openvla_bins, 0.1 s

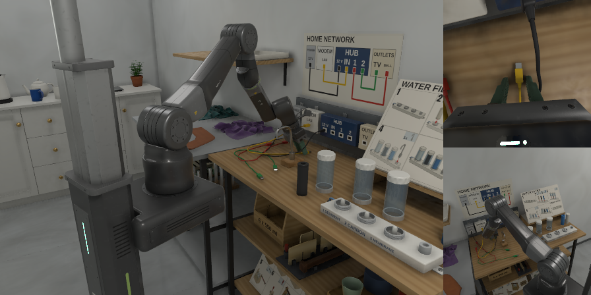R 348 12 1539, 44 79 44, 35 30 -89, 34. Base. Camera 1344, -3 -94 -33

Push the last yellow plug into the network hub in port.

128 128 127 128 128 128 0 128 128 128
